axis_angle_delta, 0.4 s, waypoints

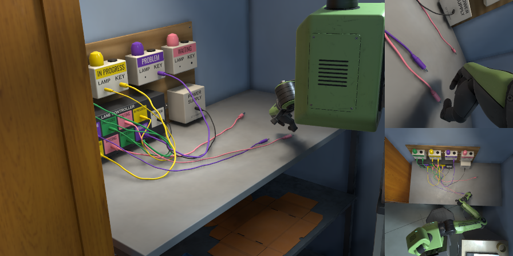R 287 -486 859, -29 -49 -83, 82 -57 5, 13, tips 17 27 107, 17 67 108, 6 43 74, -10 40 66. Base. Camera -114 998 1455, 43 -83 -36, -90 -44 -6

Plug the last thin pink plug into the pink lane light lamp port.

position: 0.0 0.0 -1.9; rotation: 0.56 0.68 0.48 2.7; gripper: 1.0; thumb: 0.0 0.2 0.0; index: 0.0 -0.2 0.0; middle: 0.0 0.0 0.0; ring: 0.0 0.0 0.1
base: 0.0 0.0 0.0
